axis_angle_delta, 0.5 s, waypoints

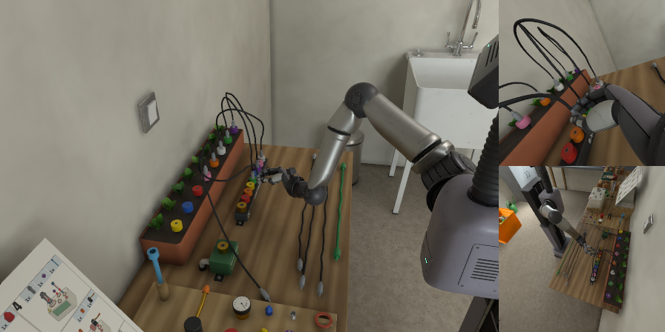R 561 -333 102, 98 6 -20, 6 -100 -3, 6, tips 12 29 104, 20 46 105, 5 49 105, -9 36 47. Base. Camera 325 628 808, 23 -80 -56, -97 -24 -5

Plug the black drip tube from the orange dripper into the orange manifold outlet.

position: 3.6 0.2 -1.9; rotation: -0.37 -0.91 0.17 11.2; gripper: 0.0; thumb: 0.2 2.0 -0.9; index: -0.2 -0.9 -0.4; middle: 0.0 -1.1 -0.5; ring: 0.0 0.0 0.0
base: 0.0 0.0 0.0
